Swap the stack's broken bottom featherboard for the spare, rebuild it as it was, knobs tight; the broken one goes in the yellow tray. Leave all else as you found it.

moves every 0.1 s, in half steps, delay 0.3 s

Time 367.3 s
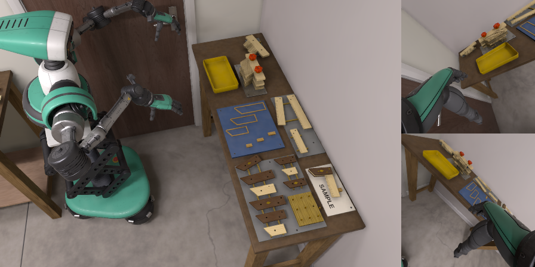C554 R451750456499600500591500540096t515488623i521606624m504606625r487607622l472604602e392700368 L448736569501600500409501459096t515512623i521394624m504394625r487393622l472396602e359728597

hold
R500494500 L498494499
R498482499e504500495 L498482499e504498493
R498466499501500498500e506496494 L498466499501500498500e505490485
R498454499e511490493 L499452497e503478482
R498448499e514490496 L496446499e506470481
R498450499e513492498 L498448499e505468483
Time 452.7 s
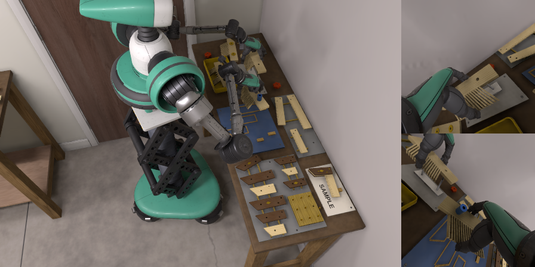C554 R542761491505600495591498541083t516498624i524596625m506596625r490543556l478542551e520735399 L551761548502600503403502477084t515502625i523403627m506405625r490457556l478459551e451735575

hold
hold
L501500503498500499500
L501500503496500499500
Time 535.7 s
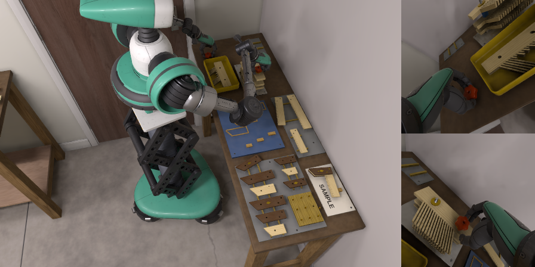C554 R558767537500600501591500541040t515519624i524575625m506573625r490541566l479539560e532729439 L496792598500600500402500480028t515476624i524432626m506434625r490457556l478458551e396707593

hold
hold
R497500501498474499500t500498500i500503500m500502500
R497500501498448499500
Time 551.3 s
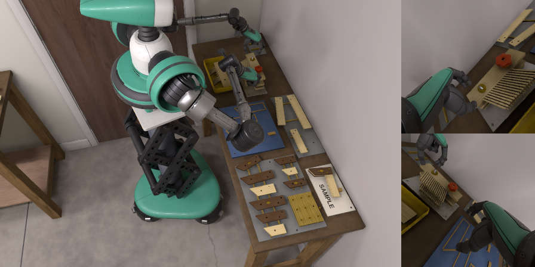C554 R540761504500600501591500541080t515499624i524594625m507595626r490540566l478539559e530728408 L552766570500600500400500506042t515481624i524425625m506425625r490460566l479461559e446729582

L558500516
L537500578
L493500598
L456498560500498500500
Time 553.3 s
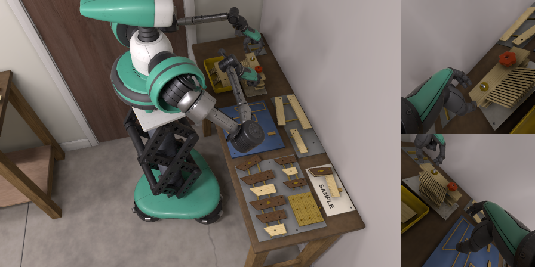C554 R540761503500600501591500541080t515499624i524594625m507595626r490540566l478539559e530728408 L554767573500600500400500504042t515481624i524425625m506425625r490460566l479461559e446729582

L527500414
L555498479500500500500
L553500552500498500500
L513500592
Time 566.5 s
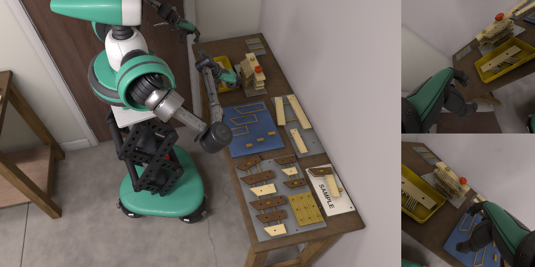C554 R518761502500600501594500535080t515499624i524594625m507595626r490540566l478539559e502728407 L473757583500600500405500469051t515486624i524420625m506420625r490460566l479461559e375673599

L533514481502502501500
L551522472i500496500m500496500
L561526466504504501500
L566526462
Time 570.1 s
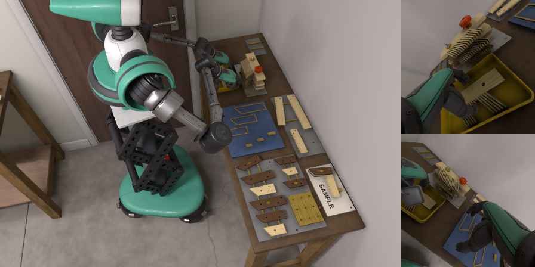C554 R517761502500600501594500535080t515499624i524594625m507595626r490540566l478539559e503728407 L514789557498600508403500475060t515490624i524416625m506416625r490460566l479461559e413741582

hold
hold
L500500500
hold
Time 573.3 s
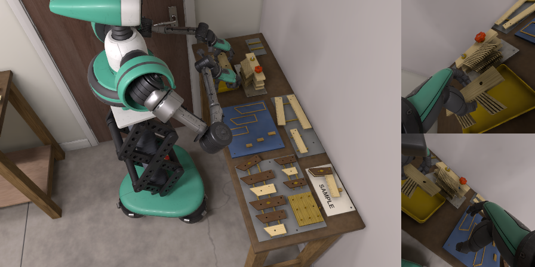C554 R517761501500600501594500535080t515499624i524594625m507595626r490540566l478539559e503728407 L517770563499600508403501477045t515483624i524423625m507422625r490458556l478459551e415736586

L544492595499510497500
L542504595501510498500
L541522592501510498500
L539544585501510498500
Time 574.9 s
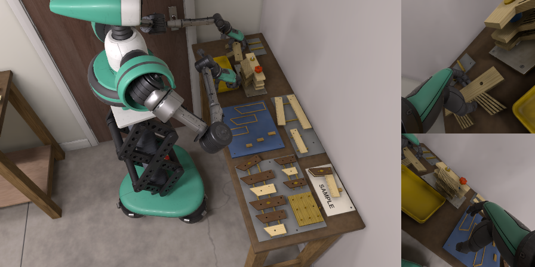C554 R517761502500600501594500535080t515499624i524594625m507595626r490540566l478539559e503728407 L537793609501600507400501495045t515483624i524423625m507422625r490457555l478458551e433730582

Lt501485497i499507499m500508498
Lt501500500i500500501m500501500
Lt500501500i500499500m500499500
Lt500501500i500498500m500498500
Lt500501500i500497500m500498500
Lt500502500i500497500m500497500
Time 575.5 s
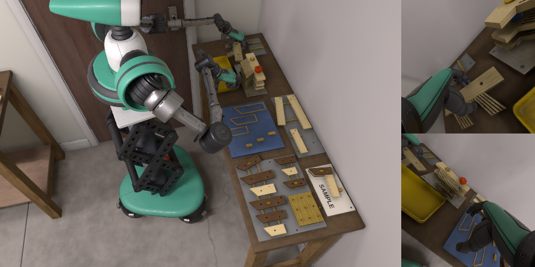C554 R517761502500600501594500535080t515499624i524594625m507595626r490540566l478539559e502728407 L537793609501600507400501495048t515485624i524422626m507422625r490457555l478458551e434730582

L498504499t500510500i500491500m500492500r500502504l501502502
L498502499t500513500i500489500m500492500l500501503
L498486499t500513500i500489499m500495500r500502507l501502506
L494464498t501509500i500498500r500500504l500501503
L485440500t501500500i500503500r500500503
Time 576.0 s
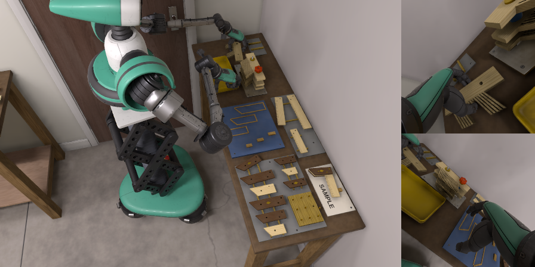C554 R517761502500600501594500535080t515499624i524594625m507595626r490540566l478539559e502728407 L537793609501600507400501495058t515488624i524415626m507415625r490458557l478459552e434730582

L468430501497502501500t500496500r500500502l501501503
L448426501r500500502
L429430499496504501500r500500502e424478543
L423434499493504502500r500500502l500500502e420472542
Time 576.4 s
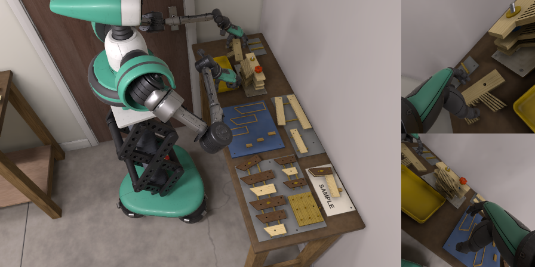C554 R517761502500600501594500535080t515499624i524594625m507595626r490540566l478539559e503728407 L535784609501600507400501495071t515498624i524411625m507412625r490459562l478460556e430730585

L423438499493504502500l500500501
L427444498493502502500r500501501
L435450499493502502500
L450462499495502503500
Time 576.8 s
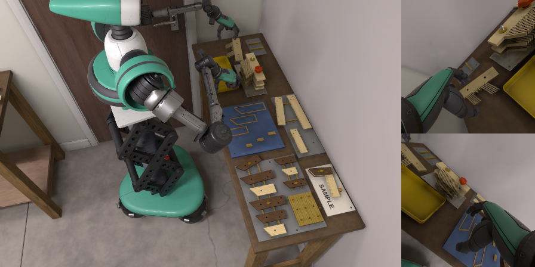C554 R517761502500600501594500535080t515499624i524594625m507595626r490540566l478539559e502728407 L521769608501600504400501497067t515494624i524412625m507412625r490459565l479461559e416725593

L465472500
L479484500497502501500
L491492501
L497498501
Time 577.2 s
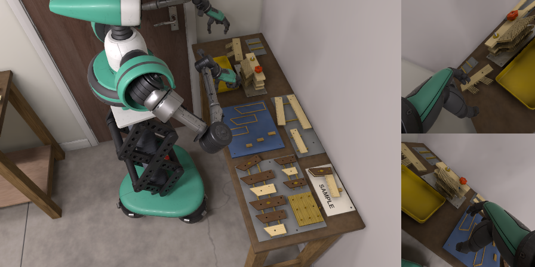C554 R517761502500600501594500535080t515499624i524594625m507595626r490540566l478539559e502728407 L509760608500600501400500498067t515494624i524412625m507412625r490460566l479461560e402719598

hold
hold
R496502507506500502500t500507500i500494500m500495500
R491508516513502504500t500512500i500488500m500489500
R486512525519502506500t500513500i500487500m500488500
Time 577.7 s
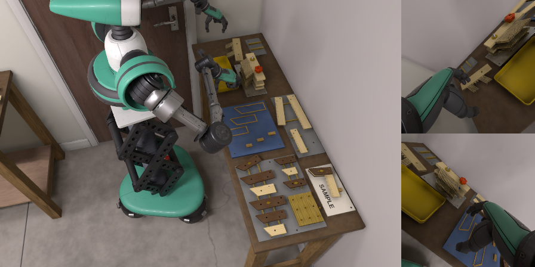C554 R517761502500600501594500535080t515499624i524594625m507595626r490540566l478539559e502728407 L507758608500600500400500499067t515494624i524412625m507412625r490460566l479461560e400718599

R482514532525502508500t500512500i500488500m500488500
R481516536527504508500t500511500i500488500m500488500
R481518536528504511500t500510500i500488500m500488500 L498498499
R480518538531504509500t500509500i500493500m500489500
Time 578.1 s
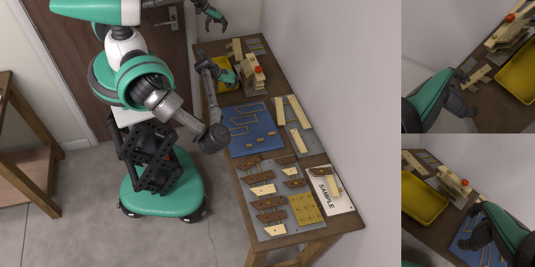C554 R515762505497600509594499534060t515509624i524584625m507585626r490540566l478539559e501729407 L507758608500600500400500499067t515494624i524412625m507412625r490460566l479461560e400718599

R477518539531504509500t500507500i500495500m500494500
R477520541532504510500t500502500i500497500m500496500 L500500500
R476522543534504511500t500503500
R476526543534504511500t500505499i499497500m500496499r500500499e473524498
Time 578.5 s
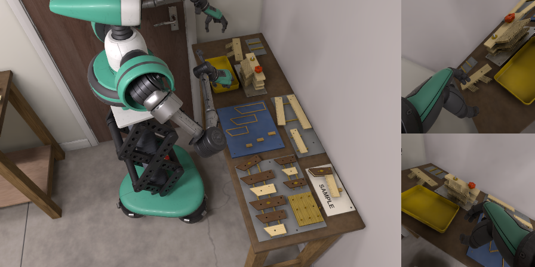C554 R511766514491595529595499531034t515521624i524570625m507571626r490540566l478539559e497734406 L507758608500600500400500499067t515494624i524412625m507412625r490460566l479461560e400717599

R474526544532504510500t500501500i500499500m500500499r500499500
R477528541532504510500m500501500
R480530538529502509500t500499500i500501500
R485530527521502506500
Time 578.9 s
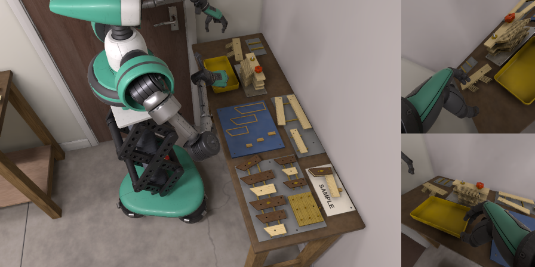C554 R506771524486585551596499528026t515526624i524567625m507567626r490540566l478539559e491740406 L507758608500600500400500499067t515494624i524412625m507412625r490460566l479461560e400718599

R491528516513502504500r500501500
R496520505
R500510500
R500504500
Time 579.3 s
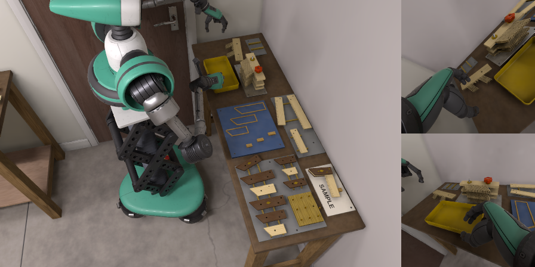C554 R502777532482572567597500526026t515526624i524567625m507568625r490540566l478539559e484746407 L507758608500600500400500499067t515494624i524412625m507412625r490460566l479461560e400718599

hold
hold
hold
R504516499t500503501i500496500m500496500
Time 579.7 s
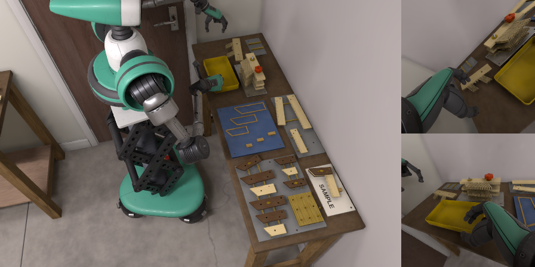C554 R501779533482570569597500525026t515527624i523567625m507568625r490540566l478539559e482747407 L507758608500600500400500499067t515494624i524412625m507412625r490460566l479461560e400718599

R508532500t501508498i500496499m500495498r500500499
R508534502501500503500t500501500i500498500m500498500r500499500
R504530501t500504499i500498499m500498499r500499500
R500526500t501514496i499493498m499493498r500500498l501500499
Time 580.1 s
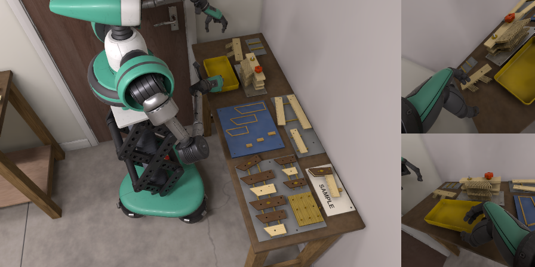C554 R502782533482570569597500525023t515528624i523566625m507566625r490540566l478539559e482747407 L507758608500600500400500499067t515494624i524412625m507412625r490460566l479461560e400718599

R498524499t500499500i500500501m500499500r500501500l501500501e497502501
R500520500t501508498i500496499m500496499r500501499l500500499
R500512500t499491503i501503501m500504502r500500501l500500501
hold
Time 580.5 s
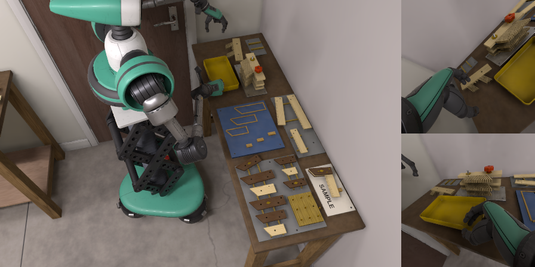C554 R502788534482569570597501525008t516538622i523560624m506560624r490540565l479539559e480748408 L507758608500600500400500499067t515494624i524412625m507412625r490460566l479461560e400718599

Rt499493502
hold
hold
Rt500505500i500496500m500495500
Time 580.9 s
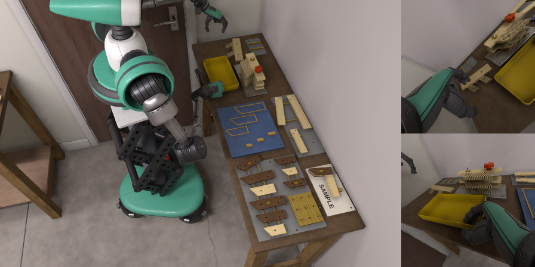C554 R502790534482570570597501525016t515532624i524562625m506563625r490540566l479539559e480749408 L507758608500600500400500499067t515494624i524412625m507412625r490460566l479461560e400718599

hold
Rt500505500m500495500
Rt500504500i500496500m500495500
Rt500504500i500496500m500495500
Rt500504500i500496500m500495500
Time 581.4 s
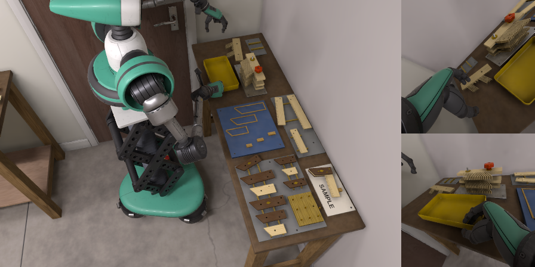C554 R502790534482570570597501525010t515534624i524559625m506559625r490540566l479539560e480749408 L507758608500600500400500499067t515494624i524412625m507412625r490460566l479461560e400718599

Rt500504500i500496500m500494499
Rt500505500i500496500m500499499
Rt500500499i500495500
Rt501515494i498495497m499493496r500500499l500500499
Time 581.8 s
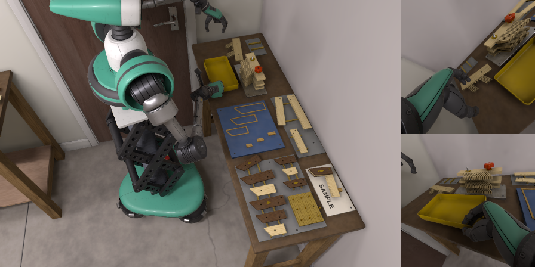C554 R502790534482570570597501525002t515538625i524555625m506554626r490540566l479539560e480749408 L507758608500600500400500499067t515494624i524412625m507412625r490460566l479461560e400718599

Rt503528487i496488494m499485493r500500497l500500497
Rt505538479i495484491m499482490
Rr500500497
Rm497482490r500500497l501501498
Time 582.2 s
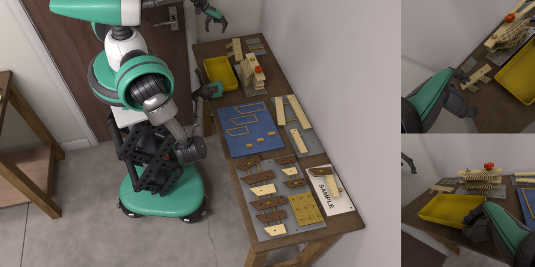C554 R502790534482570569597501525000t515539624i524553625m506553625r490540565l479539559e480749408 L507758608500600500400500499067t515494624i524412625m507412625r490460566l479461560e400718599

Rm499482489l501501498
Rr500500497l501501498
Rr500500497l500500498
hold
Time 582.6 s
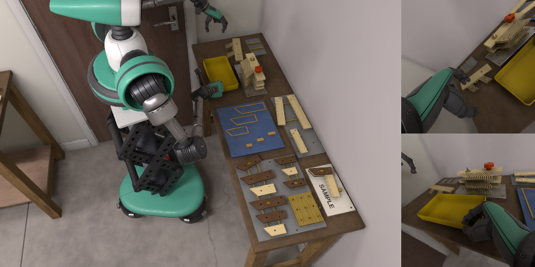C554 R502791534482570569597501525000t516541624i526552625m506552625r490540562l479540556e480749408 L507758608500600500400500499067t515494624i524412625m507412625r490460566l479461560e400718599

Rr500501497l500500498
R500494500
R500486500
R501480498i494484492r499501499l500501499
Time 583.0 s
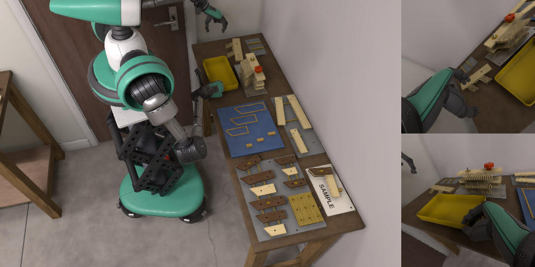C554 R502790534482570569597501525000t515541624i526552625m505552625r490540559l479540553e480749408 L507758608500600500400500499067t515494624i524412625m507412625r490460566l479461560e400718599

R500476500
R500476500
R500476500i498482491m499482489r500502499l500501499
R500476500
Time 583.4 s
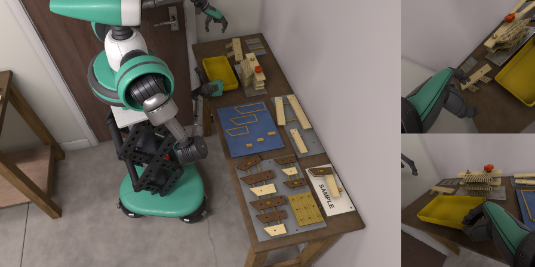C554 R502788533482570569597501525000t515541624i523553625m505552625r490541557l479541552e480748408 L507758608500600500400500499067t515494624i524412625m507412625r490460566l479461560e400718599

R502478501
R500482500
R500488500
R500492500
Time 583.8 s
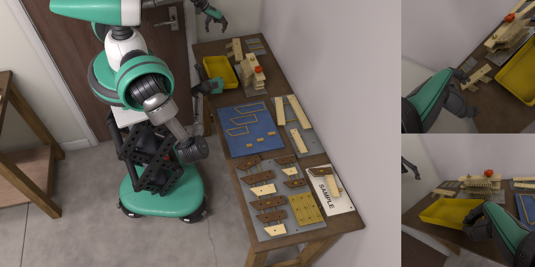C554 R502783534482570569597501525000t516541624i524554625m506552625r490543556l478542551e481747407 L507758608500600500400500499067t515494624i524412625m507412625r490460566l479461560e400718599

hold
hold
hold
R497486497504500493500
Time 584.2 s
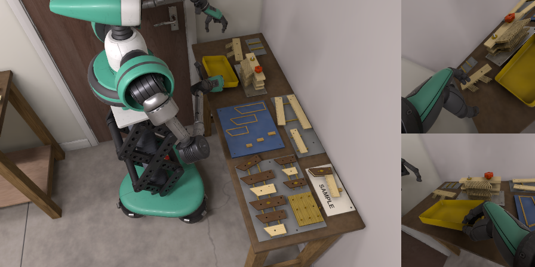C554 R502781534482570569597501525000t516541624i524554625m507552625r490543556l478542551e482747408 L507758608500600500400500499067t515494624i524412625m507412625r490460566l479461560e400718599

R491474495510500488500t503535481m498483490
R489470495511500485500e488500486
R489470495511500485500
R489470496510500486500
R490472497510500488500
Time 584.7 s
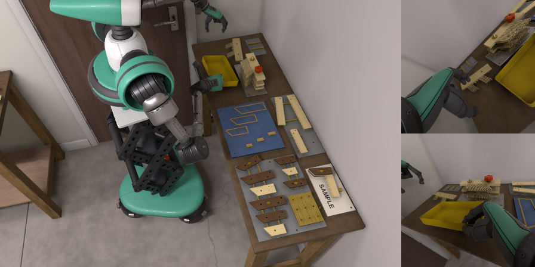C554 R502778533484568571597496525000t516541624i524554625m506551624r490543556l478542551e481747406 L507758608500600500400500499067t515494624i524412625m507412625r490460566l479461560e400718599

R494480498507500492500
R499490497504500495500
R501496498
R500498500503500499500
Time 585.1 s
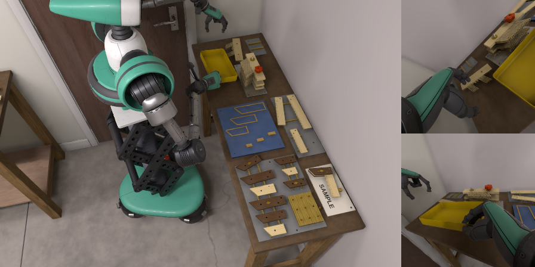C554 R500772533491565576596485524000t516541624i524554625m506551625r490543556l478542551e478748404 L507758608500600500400500499067t515494624i524412625m507412625r490460566l479461560e400718599

hold
hold
Rt502534481
hold
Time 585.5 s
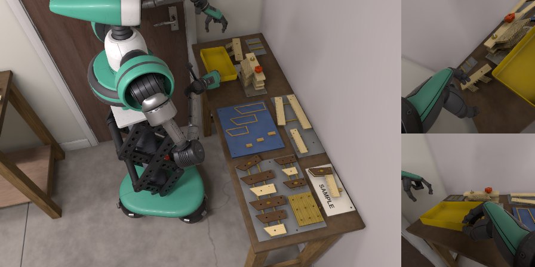C554 R500771532493564577596482524000t516541624i524554625m506551625r490543556l478542551e478748403 L507758608500600500400500499067t515494624i524412625m507412625r490460566l479461560e400718599

hold
hold
hold
hold
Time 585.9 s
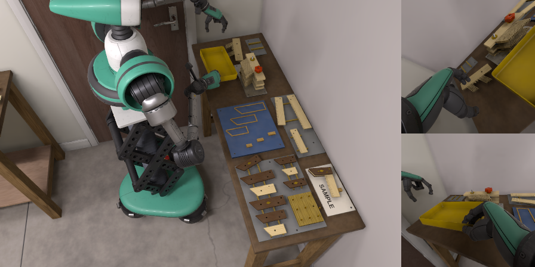C554 R500771532493564577596482524000t516541624i524554625m506551625r490543556l478542551e477748403 L507758608500600500400500499067t515494624i524412625m507412625r490460566l479461560e400718599

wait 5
Rt501534481
hold
hold
hold
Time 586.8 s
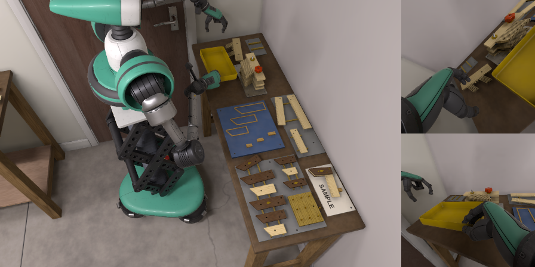C554 R500771532493564577596482524000t516541624i524554625m506551625r490543556l478542551e477748403 L507758608500600500400500499067t515494624i524412625m507412625r490460566l479461560e400718599

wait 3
B497498499
B490494496
B482490494
B474486491
R494494492 B467483489
B461480487
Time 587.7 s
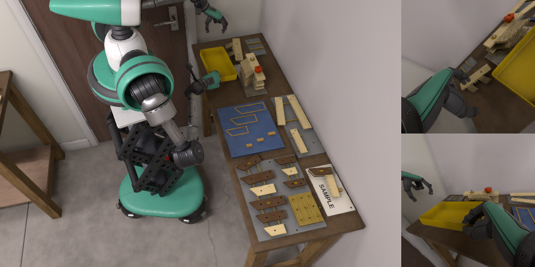C554 R500771531493564577596482523000t516541624i524554625m506551625r490543556l478542551e476748401 L507759607500600500400500500067t515494624i524412625m507412625r490460566l479461560e399718598

B456477485
Rt500534481 B451475484
B448473483
B446472482
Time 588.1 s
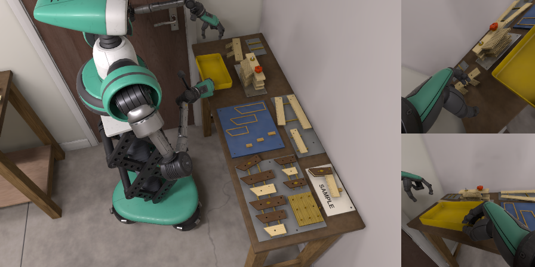C554 R492771516496564577596482520000t516541624i524554625m506551625r490543556l478542551e464748388 L501758592500600500400500503067t515494624i524412625m507412625r490460566l479461560e393718587

B445472481
B444472481
B446472482
B448473482
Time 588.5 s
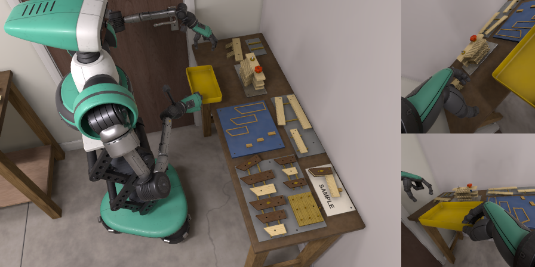C554 R478771494500564577597482515000t516541624i524554625m506551625r490543556l478542551e444748367 L491758569500600500400500508067t515494624i524412625m507412625r490460566l479461560e383718569

B452475483
B456477485
B461480487
B467483489
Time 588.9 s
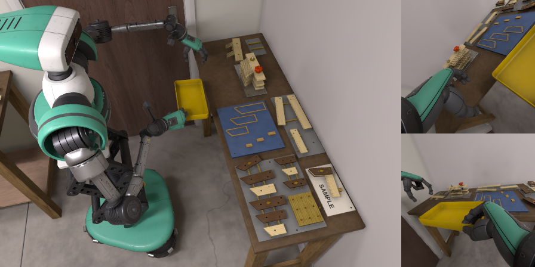C554 R462771471504564577598482510000t516541624i524554625m506551625r490543556l478542551e421748346 L479758545500600500401500513067t515494624i524412625m507412625r490460566l479461560e372718551

B474486491
B481490494
B488494496
Rt500533482i495480490
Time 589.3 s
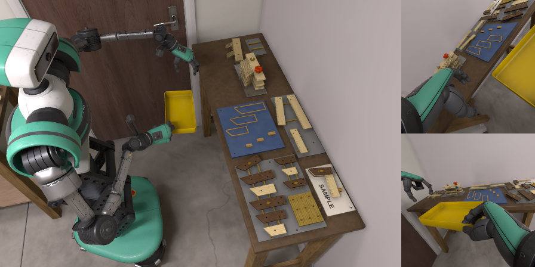C554 R449770454507563577598482506000t516541624i524554625m506551625r490543556l478542551e404748331 L469758527500600501401500517067t515494624i524412625m507412625r490460566l479461560e363718538

hold
hold
hold
hold
